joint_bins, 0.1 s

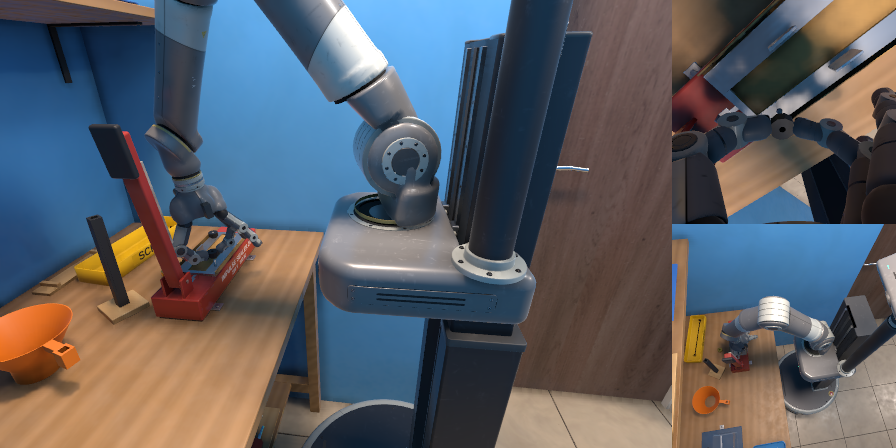R joints -13 31 -28 125 4 37 97, 461 -114 98, -8 -10 -99, -65 -75 13, 19, tips 0 -24 157, 30 99 175, 0 18 160, -30 100 175. Torso joints 811. Base. Camera 85 561 511, 11 -90 -43, -99 -12 -1

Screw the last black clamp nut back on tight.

129 129 129 128 129 127 128 7 128 128 128 128 128 128 128 128 128 128 128 128 128 128 128 128
